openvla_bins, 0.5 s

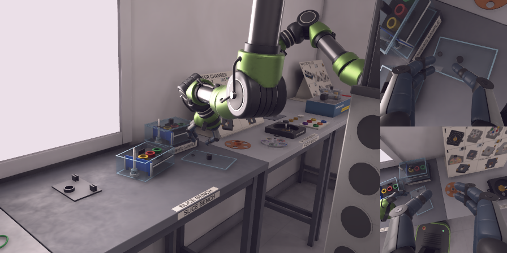R 239 -209 1258, -49 55 68, 74 -16 66, 43, tips 0 -31 146, 12 29 147, -12 29 147. L 40 45 1212, -16 60 78, 93 36 -9, 31, tips 0 25 146, 12 -24 146, -12 -24 147. Camera 478, 4 -96 -28

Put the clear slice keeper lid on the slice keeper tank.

128 128 128 128 128 128 87 128 128 128 128 128 128 128 128 128 147 147 145 136 142 133 63 128 128 128 128 128 128 128 128 128
